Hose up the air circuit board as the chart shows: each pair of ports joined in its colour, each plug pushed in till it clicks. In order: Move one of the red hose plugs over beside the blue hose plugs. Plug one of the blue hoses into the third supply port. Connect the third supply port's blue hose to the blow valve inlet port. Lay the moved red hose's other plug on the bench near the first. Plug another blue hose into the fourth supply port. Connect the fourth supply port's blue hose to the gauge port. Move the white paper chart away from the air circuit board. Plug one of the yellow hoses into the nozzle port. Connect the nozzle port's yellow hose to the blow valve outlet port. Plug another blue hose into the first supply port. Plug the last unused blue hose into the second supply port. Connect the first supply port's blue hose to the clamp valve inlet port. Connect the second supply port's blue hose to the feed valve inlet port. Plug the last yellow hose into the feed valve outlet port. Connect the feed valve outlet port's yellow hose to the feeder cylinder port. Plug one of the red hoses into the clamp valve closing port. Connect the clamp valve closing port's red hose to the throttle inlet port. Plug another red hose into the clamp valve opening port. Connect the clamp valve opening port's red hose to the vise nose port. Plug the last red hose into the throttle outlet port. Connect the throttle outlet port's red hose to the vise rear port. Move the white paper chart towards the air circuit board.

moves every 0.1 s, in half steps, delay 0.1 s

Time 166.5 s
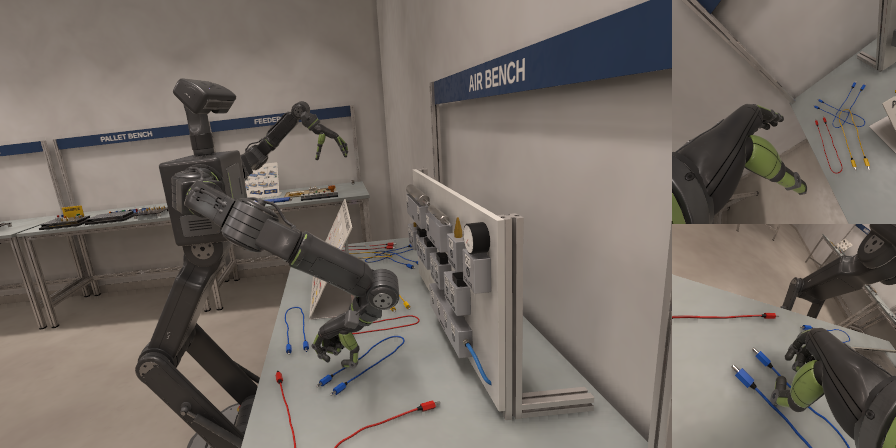C515 R486632445491600497413494549016t517525606i517569608m506544574r490540566l479539559e453545438 L491534669500600500400500498096t515512623i521394624m504394625r487393622l472396602e408530688

R484532492
R487522491500502498500
R484510485
R478504478500500498500
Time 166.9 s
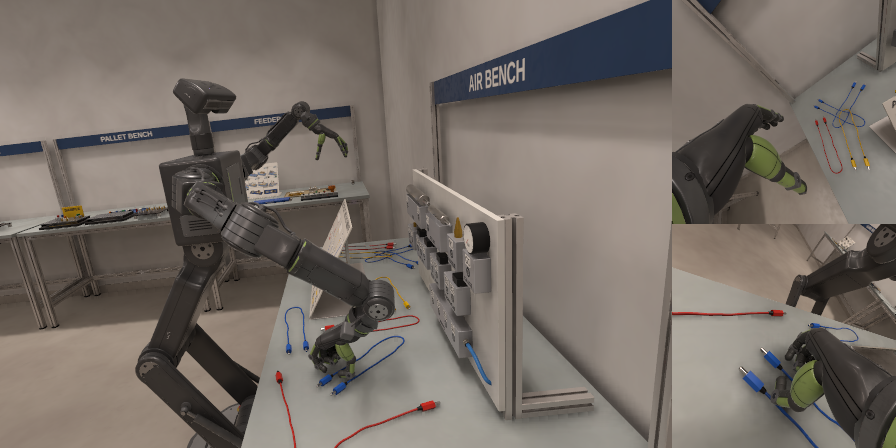C515 R483638443492600497413495550016t517525606i517569608m506544574r490540566l479539559e452547437 L491534669500600500400500498096t515512623i521394624m504394625r487393622l472396602e408530688

R481506482
R487510491
hold
hold
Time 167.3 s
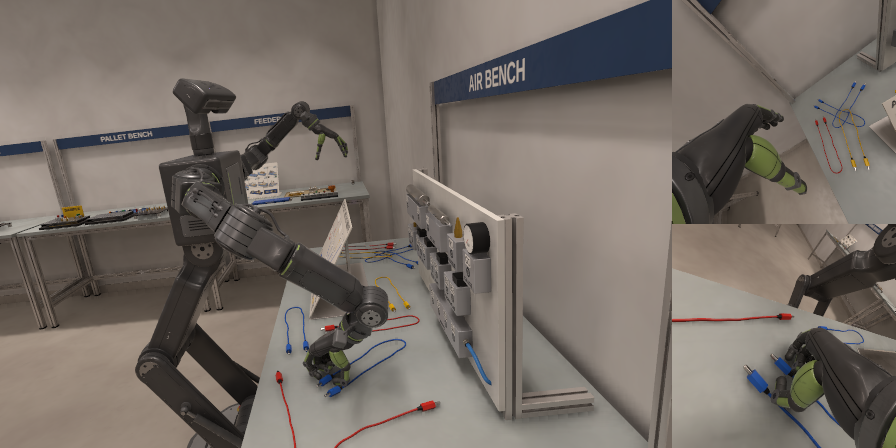C515 R480639440493600496413496549016t517525606i517569608m506544574r490540566l479539559e450547436 L491534669500600500400500498096t515512623i521394624m504394625r487393622l472396602e408530688

R496504499
hold
Rt501504501i501495500
hold
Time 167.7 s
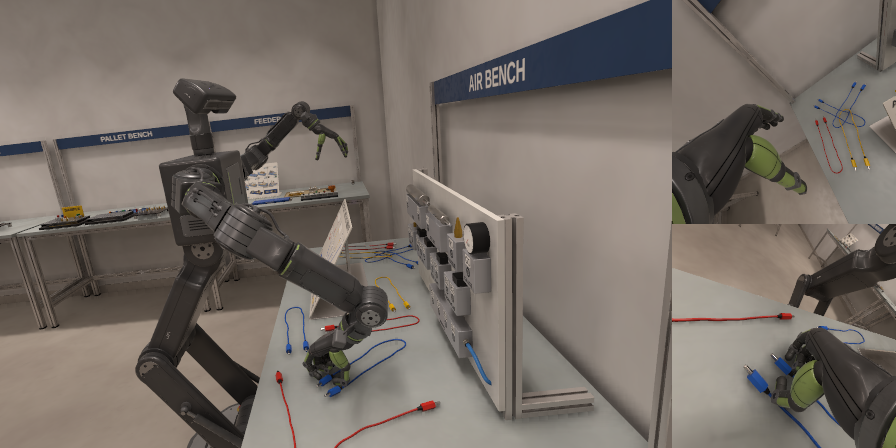C515 R480639440494600496413496549016t517525606i517568608m506544574r490540566l479539559e450547436 L491534669500600500400500498096t515512623i521394624m504394625r487393622l472396602e408530688

R496506499i501495500
Rt501504500i501495500
R494506499i500495500
Ri500495500
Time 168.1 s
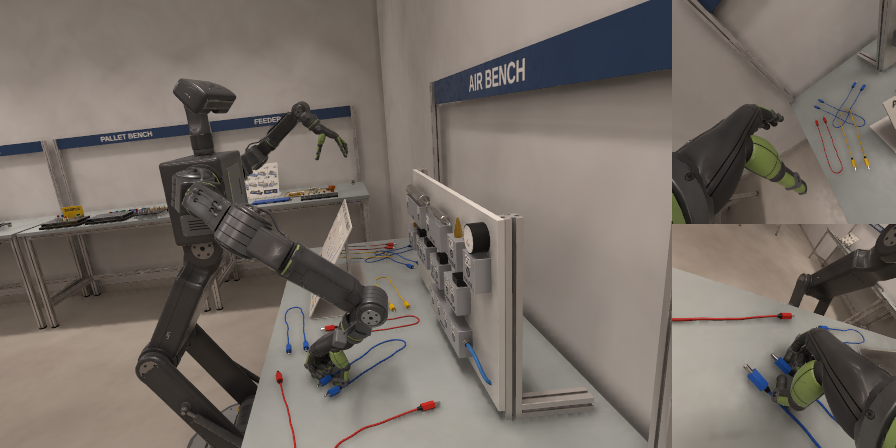C515 R480639440494600496413497549009t517528606i518561608m506544574r490540566l479539559e450547436 L491534669500600500400500498096t515512623i521394624m504394625r487393622l472396602e408530688

Rt500504501i500495500
Ri501495500
Rt501505501i501495500
Rt501508497i501492496m500500499r500500499l500500499
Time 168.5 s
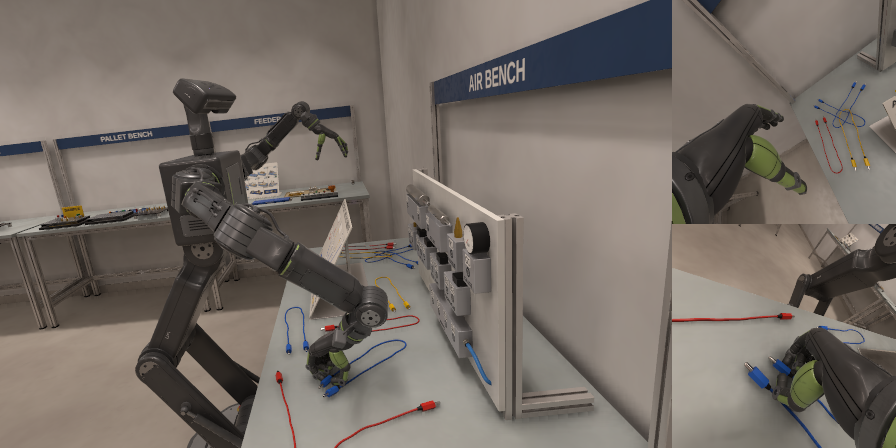C515 R480639440494600496413496549005t517530607i519557609m506544574r490540566l479539559e450547436 L491534669500600500400500498096t515512623i521394624m504394625r487393622l472396602e408530688

Rt502517492i503484490m500500497r500500497l501500498
Rt503524486i505478484l501501497
R496504499i505479485m500500497r500500497
R496498499i505479485m500500497r500500497l501500497
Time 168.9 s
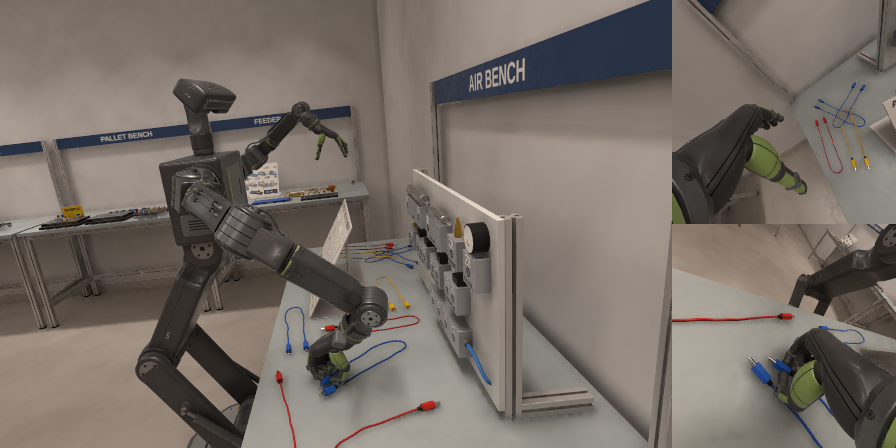C515 R480639440493600496413496550002t517534605i519556608m506544571r490540563l479540556e450547436 L491534669500600500400500498096t515512623i521394624m504394625r487393622l472396602e408530688

R496492499m500500497r500500497l500500498
R496484499m500500497r500500497l500500498
R498476500t503522486i505478484m500500497r500500497l500500498
R498470500
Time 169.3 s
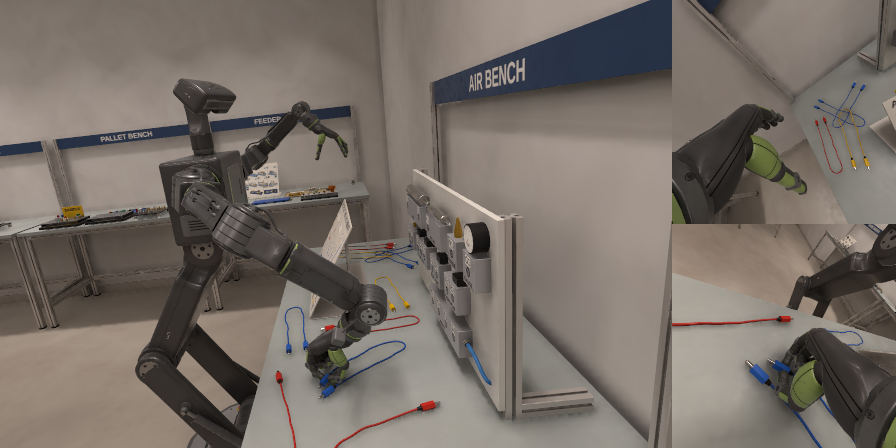C515 R480637440493600496413496550000t517535606i518556608m507544567r490540559l479540554e449546435 L491534669500600500400500498096t515512623i521394624m504394625r487393622l472396602e408530688

R498470500m500500497r500501498l500501498
R498480500
R500492500
Rm500501498r499501499l500501499
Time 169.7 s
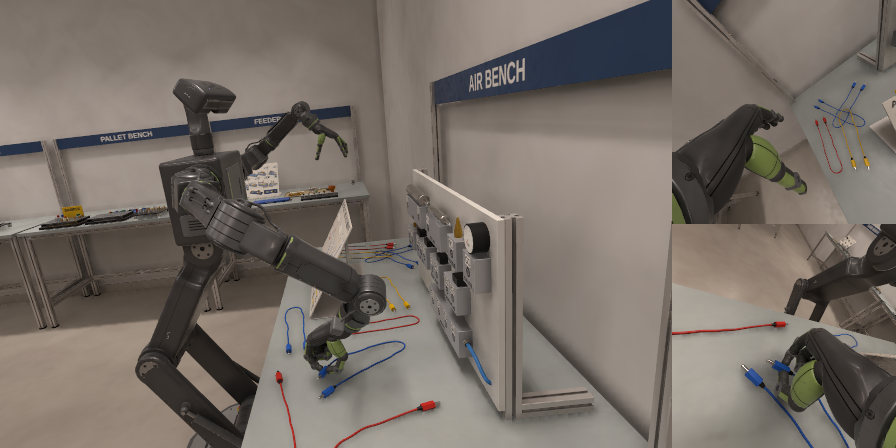C515 R480633440493600496413496550000t517535606i519556609m507544564r490541558l479541552e447544433 L491534669500600500400500498096t515512623i521394624m504394625r487393622l472396602e408530688

hold
R498496500t504520487i505479484l500501499
R504482499497492497500t503516491i504482488r500501499
R512468499496480493500t502513492i503484490
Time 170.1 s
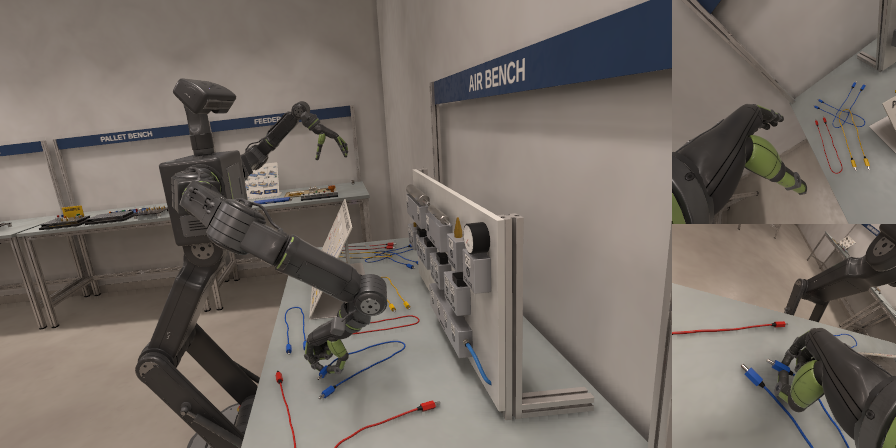C515 R480631440494600495412497548001t517535606i518556609m507545563r490542557l478542551e447543433 L491534669500600500400500498096t515512623i521394624m504394625r487393622l472396602e408530688

R527470502498468484500t502511494i503486492r500501499
R542482504499458478500t502510495i503487493r500501499e509476504
R551492508498454476500t501509495i502488493e514480509
R557498513498454476500t501509495i502489493
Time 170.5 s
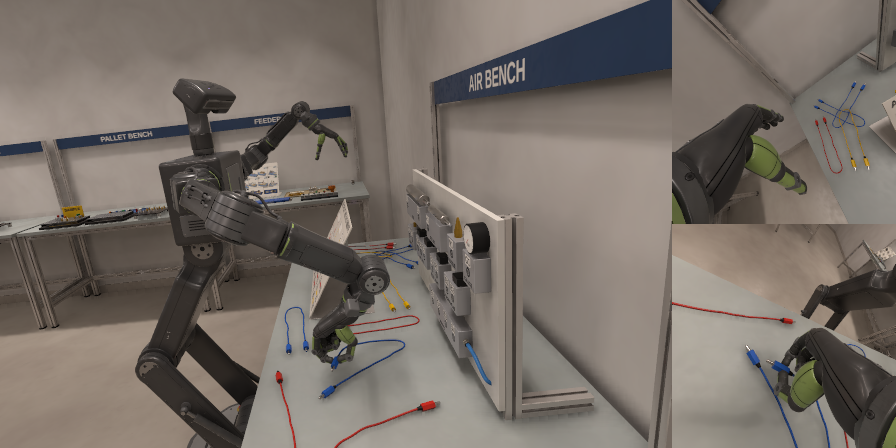C515 R489627441510599494403511521001t517534607i518556609m507545563r490543556l478542551e448538434 L491534669500600500400500498096t515512623i521394624m504394625r487393622l472396602e408530688

R557502515498454476500t501508495i502490494
R556502517500452473500
R554500520500452473500t501508496
R554500520498452476500t501507496i502491494
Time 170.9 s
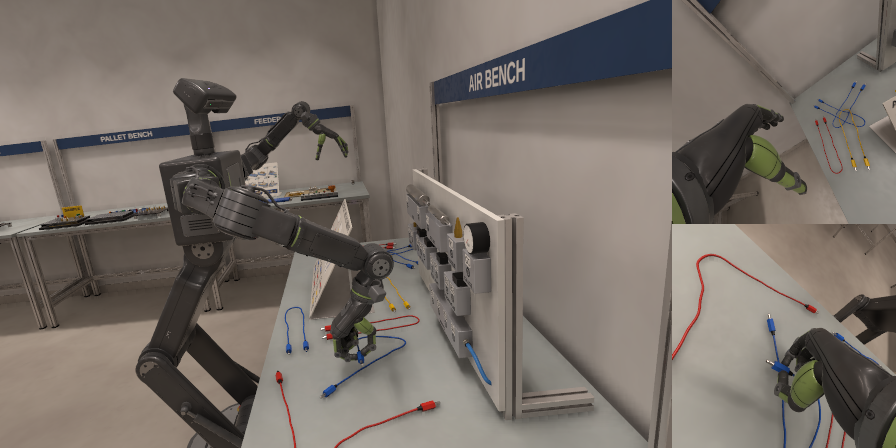C515 R502628445529596501405529487001t517534607i518556609m507545563r490543556l478542551e451538435 L491534669500600500400500498096t515512623i521394624m504394625r487393622l472396602e408530688

R552498520498454476500
R550496521498454476500i502491495
R551494523498452476500
R549494523498452476500
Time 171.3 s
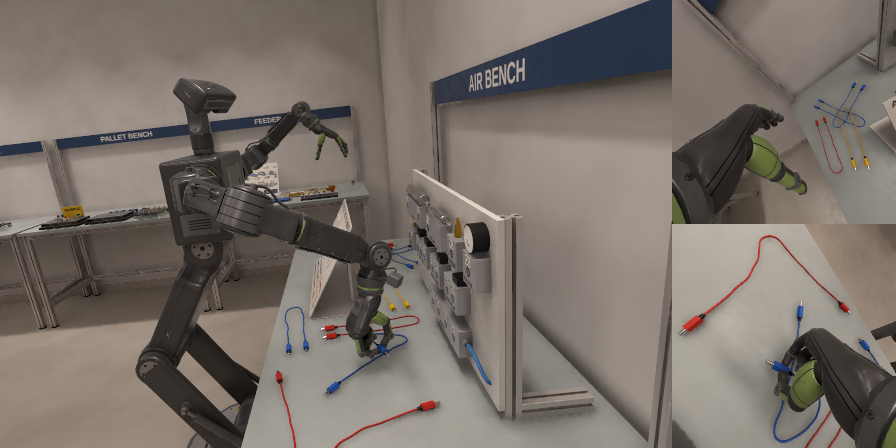C515 R515627450543589512422544455001t517534606i519556609m507545563r490543556l478542551e452537436 L491534669500600500400500498096t515512623i521394624m504394625r487393622l472396602e408530688

R548494521498452476500
R546492522496452476500
R546492522496454476500
R546492520496454476500e502498501
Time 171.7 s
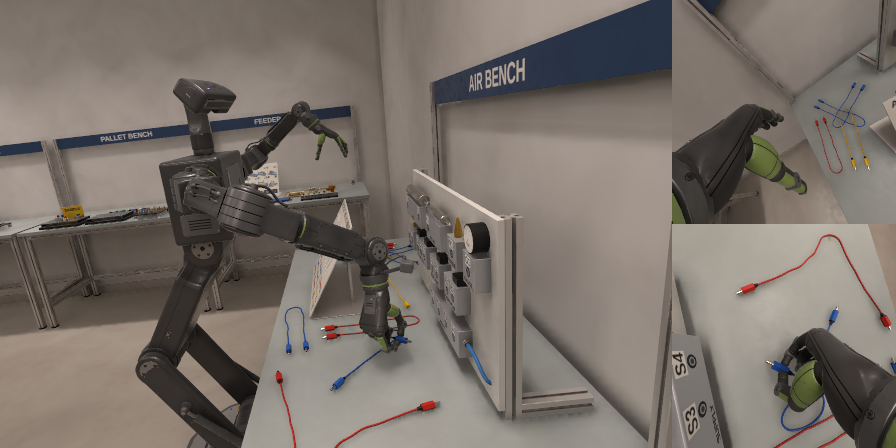C515 R526626455551582527451553431002t517534606i519556609m507545563r490543556l478542551e452537436 L491534669500600500400500498096t515512623i521394624m504394625r487393622l472396602e408530688

R550494519498452476500e505498503
R549494517498454476500
R546494514499460478500
R543494508500466482500
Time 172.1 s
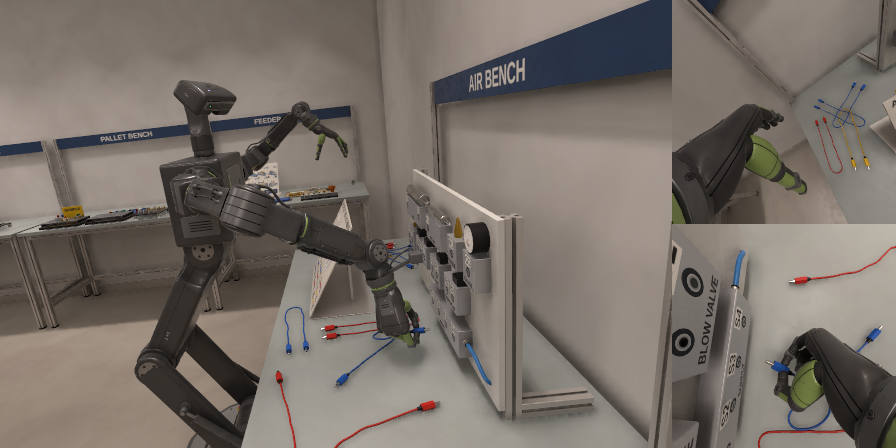C515 R537625460552573544486558419002t517534606i519556609m507545563r490543556l478542551e453538437 L491534669500600500400500498096t515512623i521394624m504394625r487393622l472396602e408530688

R534498504501476487500
R525500502502484491500
R513500501503492495500
hold
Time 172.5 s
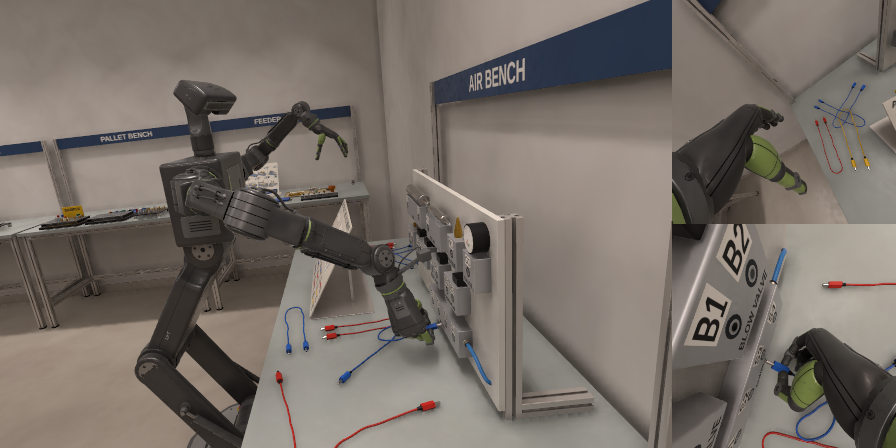C515 R543625461550569552502559419002t517534606i519556609m507545563r490543556l478542551e455540438 L491534669500600500400500498096t515512623i521394624m504394625r487393622l472396602e408530688

hold
R498498499
R497496497
R494494491
R490490484
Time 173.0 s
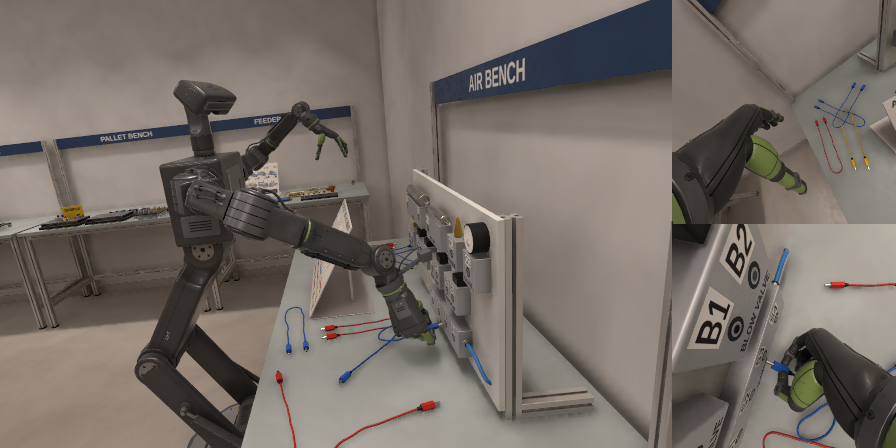C515 R542625460551569552501559419002t517534606i519556609m507545563r490543556l478542551e454539438 L491534669500600500400500498096t515512623i521394624m504394625r487393622l472396602e408530688

R491492488
hold
hold
hold
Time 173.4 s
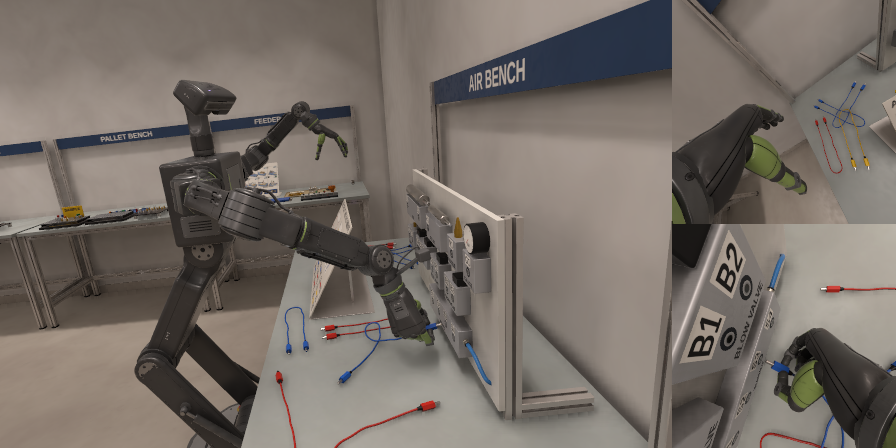C515 R541624459551569552501559419002t517534606i519556609m507545563r490543556l478542551e453539437 L491534669500600500400500498096t515512623i521394624m504394625r487393622l472396602e408530688

R500498498
R501498494
R503496495
R506496499
R506498499
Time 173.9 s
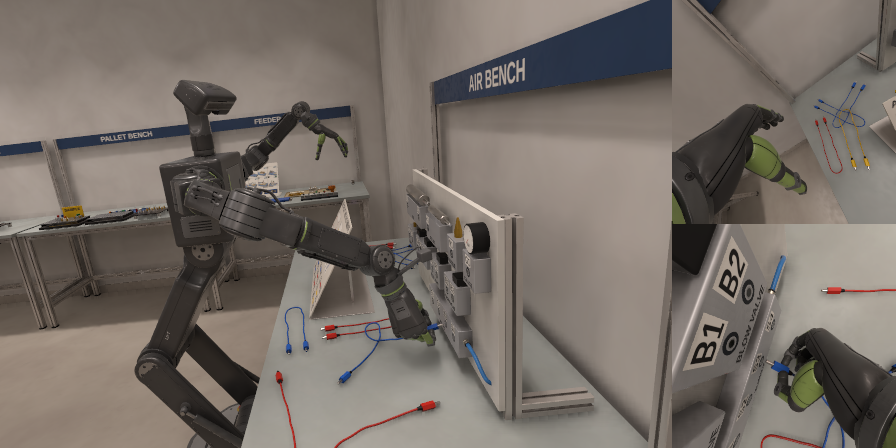C515 R543624458551569552501559419002t517534606i519556609m507545563r490543556l478542551e453539437 L491534669500600500400500498096t515512623i521394624m504394625r487393622l472396602e408530688

R504498499
R504498499
R506496499
hold
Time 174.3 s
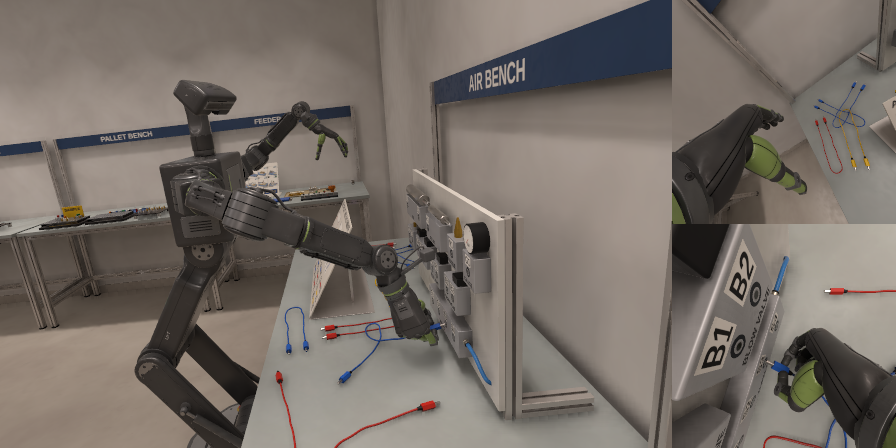C515 R544624458550569552501559419002t517534606i519556609m507545563r490543556l478542551e454540438 L491534669500600500400500498096t515512623i521394624m504394625r487393622l472396602e408530688

R502494500
R501492498
R501490496
R501488494
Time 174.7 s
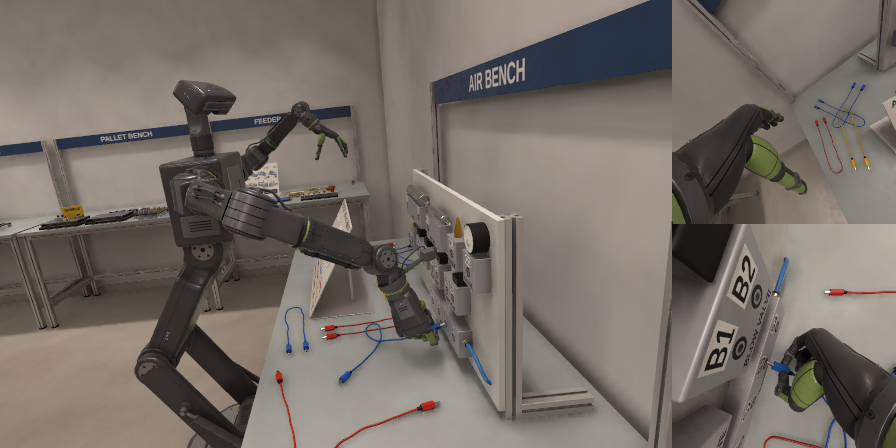C515 R544623457550569551501559419001t516534606i519556609m507545563r490543556l478542551e454539438 L491534669500600500400500498096t515512623i521394624m504394625r487393622l472396602e408530688

R501486494
R501486494
R501488496
hold
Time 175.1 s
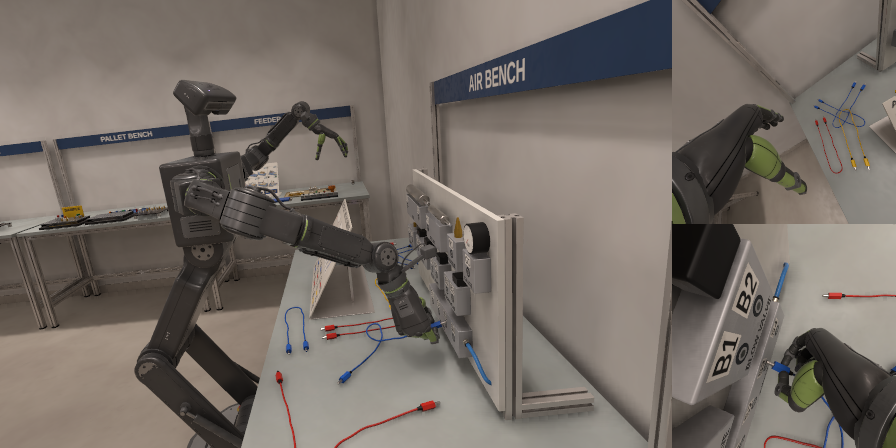C515 R544621456551569551501559419001t516534606i519556609m507545563r490543556l478542551e453539437 L491534669500600500400500498096t515512623i521394624m504394625r487393622l472396602e408530688

R501494498
hold
Rt503507496
R500496500
